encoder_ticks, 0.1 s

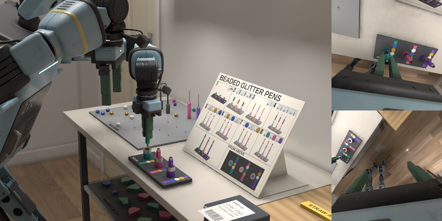R joints 143 57 -85 110 -67 109 -122, 424 -288 1134, 0 0 -100, 0 -100 0, 110. L joints 115 26 -93 106 87 -87 116, 456 69 901, 1 -1 -100, 57 -82 1, 14. Torso joints 405. Base. Camera 688 -1443 1454, -11 95 -30, 99 11 0
3674,2699,1075,3302,1290,3289,654,110,3358,2340,993,3258,3042,1064,3365,14,405,0,0,2048

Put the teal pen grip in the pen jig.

3673,2699,1075,3302,1290,3289,654,110,3351,2342,989,3261,3034,1068,3366,10,405,0,0,2048
